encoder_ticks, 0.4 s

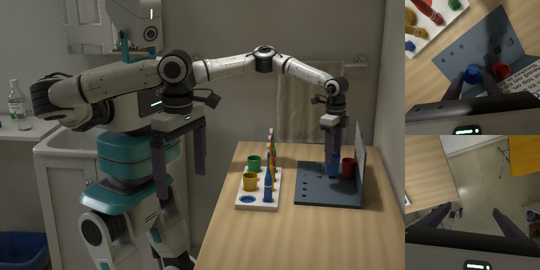R joints 126 49 -110 77 -69 104 -154, 498 -353 344, 0 0 -100, 0 -100 0, 128. L joints 103 49 -118 63 -74 78 7, 558 426 126, 0 0 -100, 7 100 0, 53. Torso joints 379. Base. Camera 1112 -1115 816, -55 76 -35, 82 58 -4
3485,2607,800,2922,1259,3226,297,128,3220,2601,701,2769,1208,2931,2124,53,379,0,0,2048

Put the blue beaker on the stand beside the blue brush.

3484,2609,800,2925,1258,3224,298,128,3350,2655,698,3004,1198,2997,2265,50,380,0,0,2048
